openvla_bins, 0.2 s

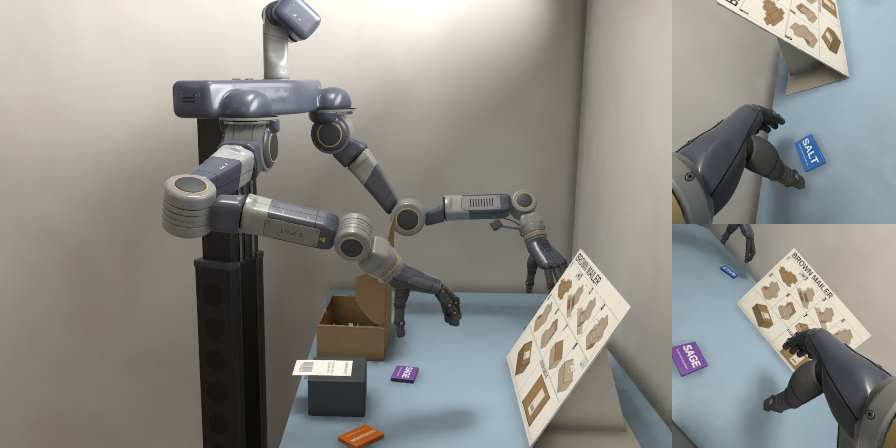R 172 193 1394, 17 96 24, 95 -23 21, 86, tips 15 -4 125, 21 97 125, 4 97 125, -12 98 122, -27 98 106. L 518 176 1819, 1 98 20, -37 -18 91, 91, tips 15 6 125, 21 -100 126, 4 -100 125, -13 -100 122, -28 -100 105. Base. Camera 1486, -1 -98 -20

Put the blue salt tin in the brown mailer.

128 128 128 128 128 128 227 128 128 128 128 128 128 128 128 128 128 128 128 128 128 128 127 150 129 128 130 128 222 129 122 130 128 131 129 128 129 128 129 130 128 129 130 129 128 128 128
